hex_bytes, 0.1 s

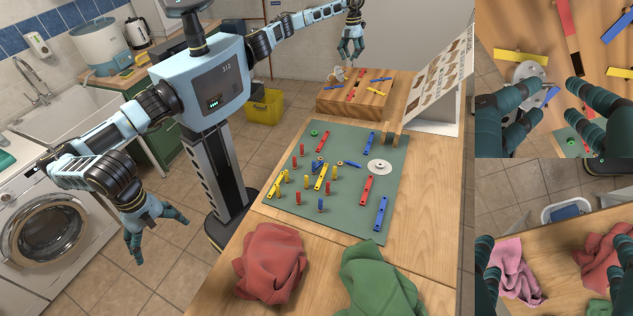R -292 517 323, 0 100 0, 73 0 69, 112, tips 19 -66 131, 19 66 131, -19 66 131, -19 -66 131. L 412 575 1183, -4 99 -14, 63 -8 -77, 22, tips 19 19 131, 19 -19 131, -19 -19 131, -19 19 131. Base. Camera 776, -13 68 72, 98 19 0

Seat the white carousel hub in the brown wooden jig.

8008008008008008000008008008008008008008008008008008008007FD82C80F86A7F3A18CDD800800800800800800800800800800800800800800800
